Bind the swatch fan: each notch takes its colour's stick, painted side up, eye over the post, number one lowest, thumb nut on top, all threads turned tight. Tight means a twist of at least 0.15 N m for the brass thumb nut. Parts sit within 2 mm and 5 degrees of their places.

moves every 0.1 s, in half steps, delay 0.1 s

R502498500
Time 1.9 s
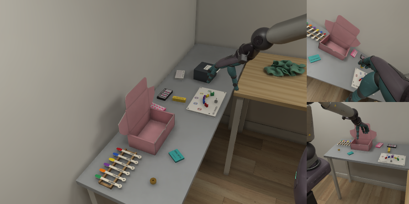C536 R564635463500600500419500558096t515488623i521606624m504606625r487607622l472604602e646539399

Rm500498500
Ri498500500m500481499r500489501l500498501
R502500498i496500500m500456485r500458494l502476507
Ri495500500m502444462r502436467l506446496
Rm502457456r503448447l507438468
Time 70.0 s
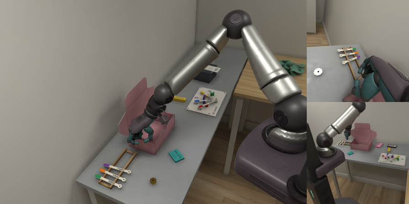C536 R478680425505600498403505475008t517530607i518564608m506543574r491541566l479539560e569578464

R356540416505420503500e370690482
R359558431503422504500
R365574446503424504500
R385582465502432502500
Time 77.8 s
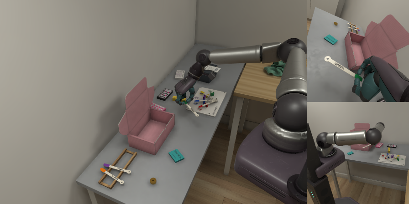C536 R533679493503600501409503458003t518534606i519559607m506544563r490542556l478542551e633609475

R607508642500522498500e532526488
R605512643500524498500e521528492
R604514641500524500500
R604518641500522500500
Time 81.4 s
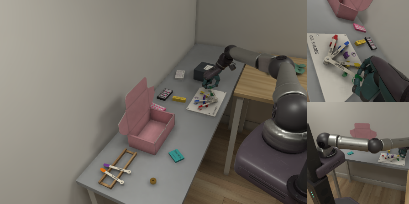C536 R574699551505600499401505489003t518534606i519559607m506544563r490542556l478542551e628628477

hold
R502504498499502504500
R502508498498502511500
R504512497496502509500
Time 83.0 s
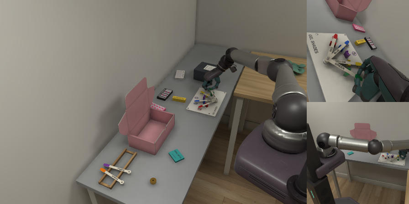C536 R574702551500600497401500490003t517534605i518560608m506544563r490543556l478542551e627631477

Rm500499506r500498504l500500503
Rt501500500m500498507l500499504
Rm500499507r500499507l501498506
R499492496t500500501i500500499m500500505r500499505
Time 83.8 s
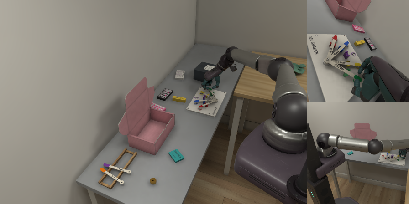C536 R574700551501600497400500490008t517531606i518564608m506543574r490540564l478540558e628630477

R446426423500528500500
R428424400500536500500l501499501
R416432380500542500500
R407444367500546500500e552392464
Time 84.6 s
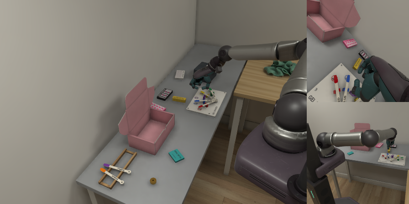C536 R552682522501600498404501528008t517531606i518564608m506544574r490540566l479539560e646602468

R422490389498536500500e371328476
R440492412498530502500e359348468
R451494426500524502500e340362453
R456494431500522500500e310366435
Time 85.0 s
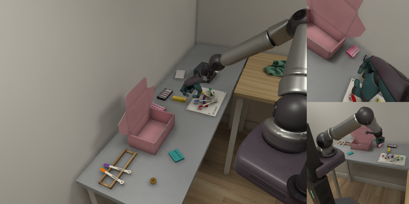C536 R539680503501600497412502548008t517531606i518564608m506544574r490540566l479539560e628575465

R457494437498520500500e292382416
R458490443498520500500e296406403
R461488446500520500500e322432402
R464488450502520500500e352454406
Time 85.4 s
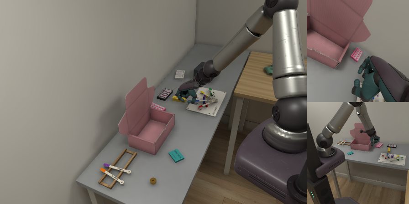C536 R532680493501600497418503557008t517531606i518564608m506544574r490540566l479539560e597555454

R464490452502520500500e376470414
R459494445502522500500e383480409
R449494435502524500500e380486395
R442496422502528498500e379492379
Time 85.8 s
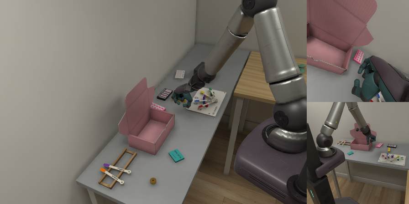C536 R526679485500600497425503566008t517531606i518564608m506544574r490540566l479539560e576549440

R437494414500530498500e384498363
R434494409500532498500e392506352
R431494407500532500500e402516342
R426496402502534498500e412526330
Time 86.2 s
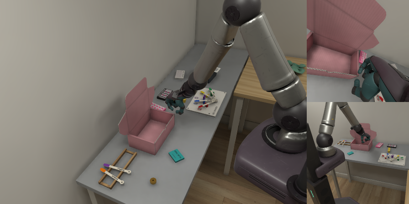C536 R515679471501600496438504578008t517531606i518564608m506544574r490540566l479539560e554549414

R421496397502536498500
R416498390500538498500
R408498379500542500500e449566300
R400498373500544500500e464578301
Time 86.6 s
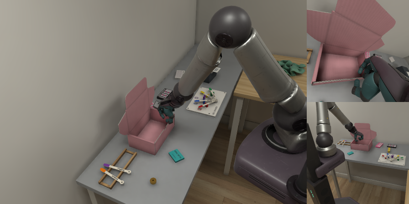C536 R504679458502600496452504588008t517531606i518564608m506544574r490540566l479539560e544553393

R393498368500546500500e475590315
R391500366500548500500e483596338
R385508369500550500500e481604371
R381516376500552498500e472610406
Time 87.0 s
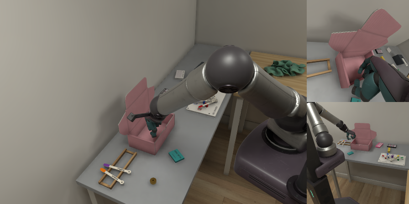C536 R488678438501600496475505597008t517531606i518564608m506544574r490540566l479539560e539566364

R376530396500552498500e455620446
R372544417498550498500e440626483
R370564448498546498500
R371578476498542500500
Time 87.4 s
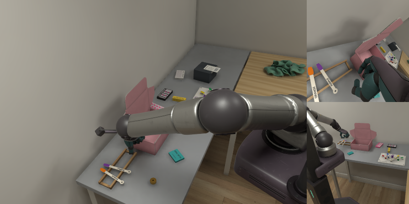C536 R468682421500600496503504600008t517531606i518564608m506544574r490540566l479539560e533584353

R386584500498536500500
R407580512498528500500
R434562515498520500500
R458544512498512502500
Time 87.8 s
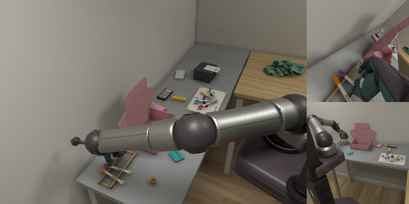C536 R449695419500600495524505597008t517531606i518564608m506544574r490540566l479539560e521606363

R477524508
hold
hold
R500498500500500500500
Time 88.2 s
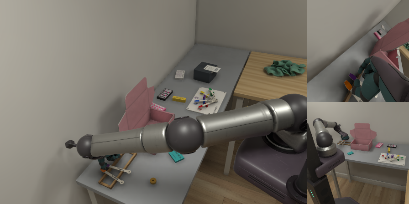C536 R443701420499600495529505595008t517531606i518564608m506544574r490540566l479539560e517614371

hold
hold
hold
R502500502498502500500
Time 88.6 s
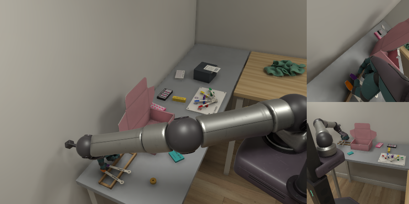C536 R443701420499600495529505595008t517531606i518564608m506544574r490540566l479539560e517615371

R500506502496502503500
R500510502
R502514502
R502514500
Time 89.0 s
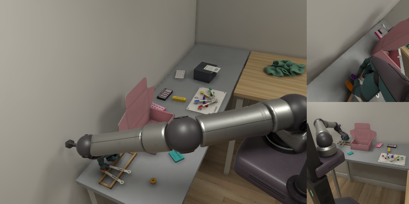C536 R443702421499600493530507595008t517531606i518564608m506544574r490540566l479539560e517615372

R504514499
R502512500
R502508500
R502504500
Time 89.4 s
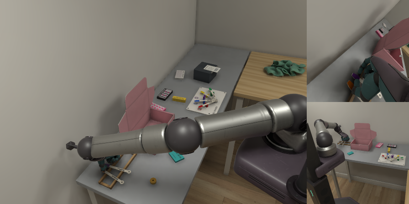C536 R443704421498600493530507595008t517531606i518564608m506544574r490540566l479539560e517617372

hold
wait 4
R506498501
hold
hold
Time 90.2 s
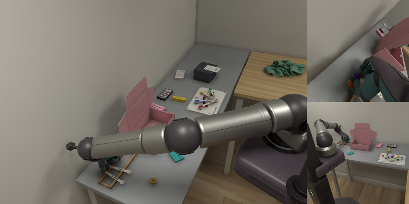C536 R443705421498600493530507595008t517531606i518564608m506544574r490540566l479539560e517617372

R504498501
hold
hold
R502498500500498500500t500505500i500495500
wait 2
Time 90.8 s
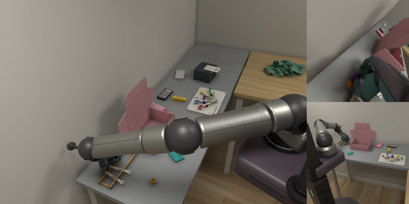C536 R443705421498600493530507595007t517532606i518563608m506544574r490540566l479539560e517617372

Ri501495500
Rt500498499i500498499l500500499
R502496500t501501498i501497498m500500498r500500498l500500498
Rt501502497i501497497m500500497r500500497l501500497
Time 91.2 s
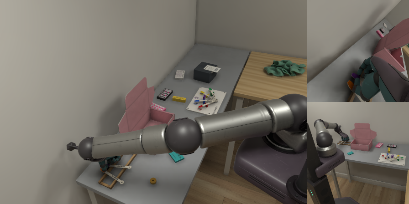C536 R443705421499600493529507595002t517534607i518559608m506544574r490540566l479539560e517617372

Rt501505498i501496499m500500497
R502492500m500500497r500500497l501501497
R502484500i500496499m500500497r500500497
R502472500t500505498i500495498m500500497l500500498
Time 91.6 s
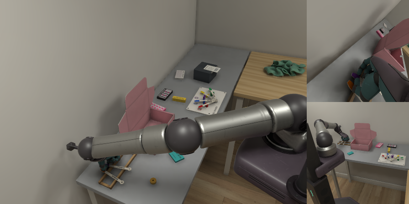C536 R443705421499600493529507595002t518534606i519558608m506544571r491540563l480539557e517617372

R504462499m500500497r500500497l500500498
R504462501
R504468501m500500497r499500497l500501498
hold
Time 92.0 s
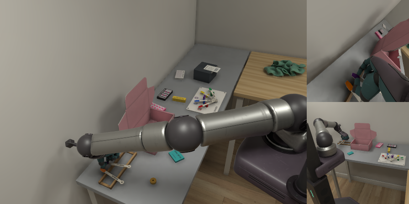C536 R443700420498600493529507595002t517534606i518558608m507544567r491540560l479539554e517613371

R502490500500500498500i501495497m500500497r500501498l500501498
hold
hold
R504498501m500501499r499501499l500501499
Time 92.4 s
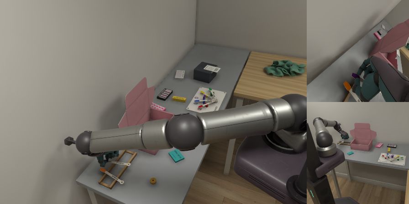C536 R443698420499600493529507595002t517534606i518558608m507544564r490540557l479541552e517612371

hold
hold
R509490496500502502500r500502499
R521478492500504502500
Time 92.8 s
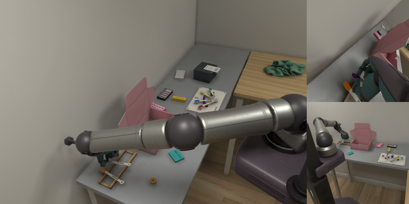C536 R443698421499600493529507595002t517534606i518558608m507545563r490541556l478542551e517612372

R542458486500508500500
R566440481502510500500
R591426489502514500500
R610420501502514502500e554404431
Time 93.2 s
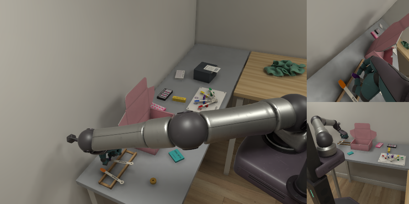C536 R448693419499600493533507594002t517534606i518558608m507545563r490543556l478542551e519606367

R624426529e555404445
R631436556502508502500
R631448587502504502500
R630458605
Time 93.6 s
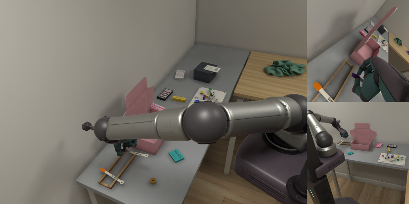C536 R465682422497600494538506592002t517534606i518558608m507545563r490543556l478542551e528590357

R625466619504498501500
R622472625
R619478630504498501500
R617482632505498503500
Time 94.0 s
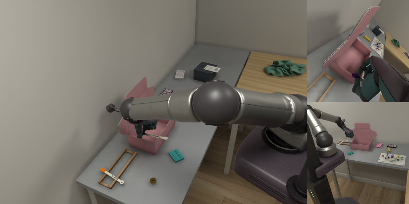C536 R484676439496600496538506592002t517534606i518558608m507545563r490543556l478542551e532579360

R614488635505500503500
R612492637
R608498638505502503500
R606500640505504503500
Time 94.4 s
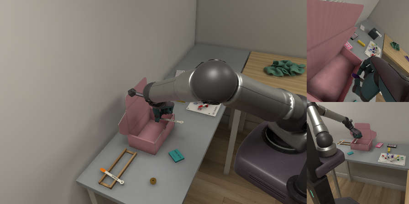C536 R502674461495600497537504593002t517534606i518558608m507545563r490543556l478542551e532572370

R606506640505504503500
R605508643505506503500
R605512643505506503500
R605514643505506503500
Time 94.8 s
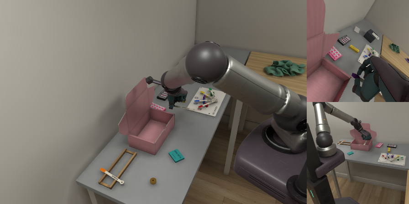C536 R518675483493600499539503592002t517534606i518558608m507545563r490543556l478542551e530569388

R602518641505506503500
R604522641505506503500
R602528639504506501500
R604534637504506501500
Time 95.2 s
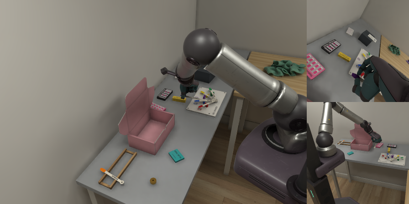C536 R533677505492600501542502591002t517534606i518558608m507545563r490543556l478542551e532569410

R599542632504506501500
R593550623
R578560601502504502500
R560566578502504502500
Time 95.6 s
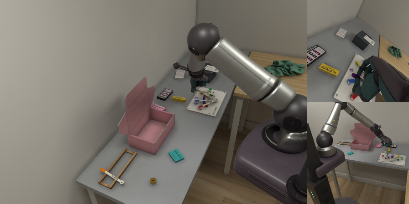C536 R548684527491600503545501589002t517534606i518558608m507545563r490543556l478542551e537574433

R538562548
R521550526
R510532510
hold
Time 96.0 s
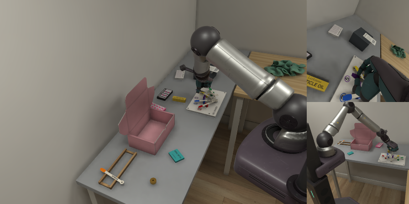C536 R556694537491600504546501589002t517534606i518558608m507545563r490543556l478542551e541581445

hold
hold
hold
hold
hold
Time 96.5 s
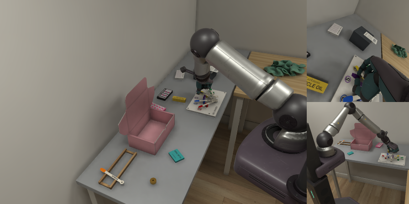C536 R556696537491599504546500589002t517534606i518558608m507545563r490543556l478542551e541583446

hold
R500500498
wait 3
R500504500500502498500
R498508498
R498508498497502496500
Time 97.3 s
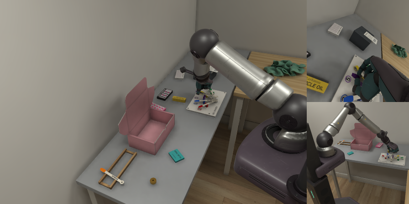C536 R556696537491600504547500588002t517534606i518558608m507545563r490543556l478542551e541583446

R500506498498502498500
R500506500
R502508500
R500508500
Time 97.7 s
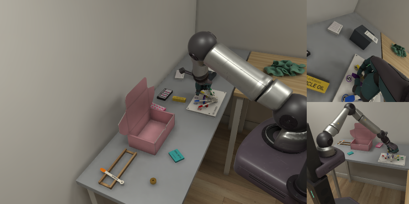C536 R556698537492600503547501588002t517534606i518558608m507545563r490543556l478542551e539586446

R500508500
hold
R502504498
hold
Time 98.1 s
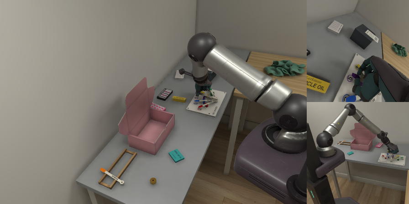C536 R556699537492600503548501588002t517534606i518558608m507545563r490543556l478542551e539587446

hold
hold
R502500500
R504500501
R502500502
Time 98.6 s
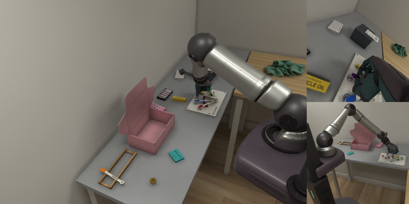C536 R556699537492600503548501588002t517534606i518558608m507545563r490543556l478542551e539587446

hold
R500500500
R502502500
hold
